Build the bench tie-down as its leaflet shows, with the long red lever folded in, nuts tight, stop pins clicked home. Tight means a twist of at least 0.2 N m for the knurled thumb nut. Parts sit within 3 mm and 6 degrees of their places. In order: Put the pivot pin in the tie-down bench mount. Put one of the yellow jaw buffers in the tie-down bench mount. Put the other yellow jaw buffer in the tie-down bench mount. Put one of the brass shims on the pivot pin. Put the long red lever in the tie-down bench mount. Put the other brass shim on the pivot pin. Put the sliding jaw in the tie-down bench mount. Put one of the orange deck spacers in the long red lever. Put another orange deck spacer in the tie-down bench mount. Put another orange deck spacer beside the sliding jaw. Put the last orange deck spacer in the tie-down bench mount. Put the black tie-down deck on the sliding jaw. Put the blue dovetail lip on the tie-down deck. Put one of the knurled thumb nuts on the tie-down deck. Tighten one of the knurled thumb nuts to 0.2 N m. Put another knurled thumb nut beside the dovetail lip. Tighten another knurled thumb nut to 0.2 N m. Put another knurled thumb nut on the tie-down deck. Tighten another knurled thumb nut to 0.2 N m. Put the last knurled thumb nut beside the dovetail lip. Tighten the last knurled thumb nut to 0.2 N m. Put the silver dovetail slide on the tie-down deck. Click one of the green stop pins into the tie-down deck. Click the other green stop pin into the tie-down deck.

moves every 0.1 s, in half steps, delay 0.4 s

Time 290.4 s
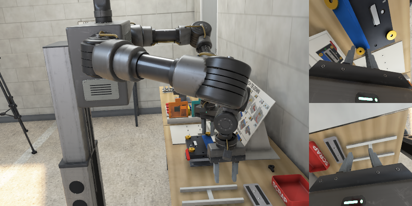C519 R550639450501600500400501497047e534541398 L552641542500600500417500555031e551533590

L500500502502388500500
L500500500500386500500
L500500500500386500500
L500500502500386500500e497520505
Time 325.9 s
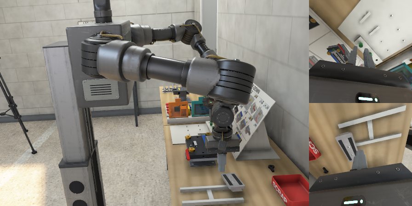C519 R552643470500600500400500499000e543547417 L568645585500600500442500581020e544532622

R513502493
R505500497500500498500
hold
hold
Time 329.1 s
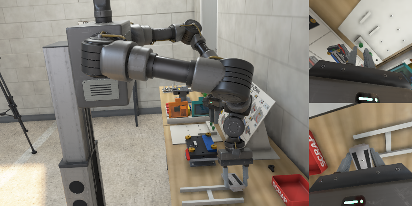C519 R562654462501598479400500498056e548549431 L568645585500600500442500581020e544532622

R423448566523500503500
R433468557521502503500
R449490545517502502500
R469506526
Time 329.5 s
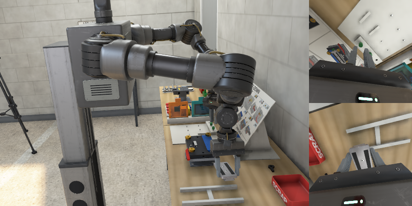C519 R554645469501599486400501498056e548545428 L568645586500600500442500581020e544532622

R489508513
R499506502
R500502500502500500500
hold
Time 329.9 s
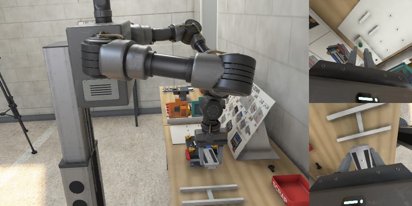C519 R542640479500600499400500499056e547544426 L568645586500600500442500581020e544532622

R498498500
hold
hold
hold
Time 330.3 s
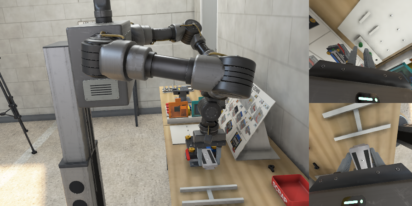C519 R542642480500600500400500499056e547546426 L568645586500600500442500581020e544532622

R500500502
R499502504
R500502508e503498512
R499500513e505494511
R499498513
R499498513
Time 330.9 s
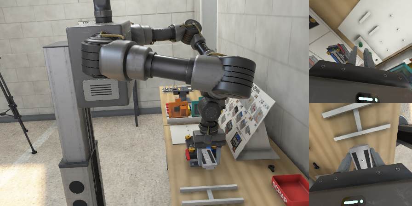C519 R542642480500600500400500499056e547546426 L568645586500600500442500581020e544532622

R499498513
R499498513
R499498513
R499498513
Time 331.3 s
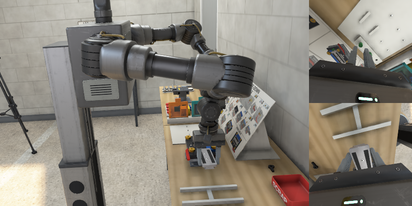C519 R542642482500600500400500499056e547546429 L568645586500600500442500581020e544532622

R499498513
R501498512
R501498512
R499498513
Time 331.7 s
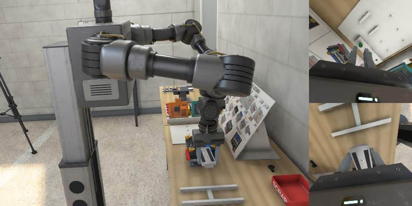C519 R542642485500600500400500499056e548546431 L568645585500600500442500581020e544532622

R499498513
R499498513
R499498513
R499498513
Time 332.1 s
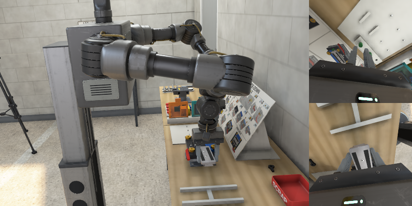C519 R542642487500600500400500499056e549547434 L568645586500600500442500581020e544532622

R501498512
R501498512
R499498513
R499498513
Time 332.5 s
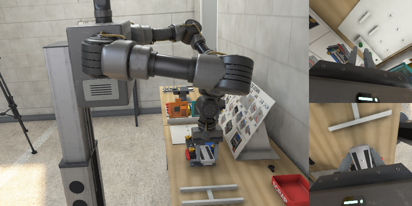C519 R541642490500600500400500499056e549547436 L568645586500600500442500581020e544532622

R499496513
R499496513
R499498513
R499498513
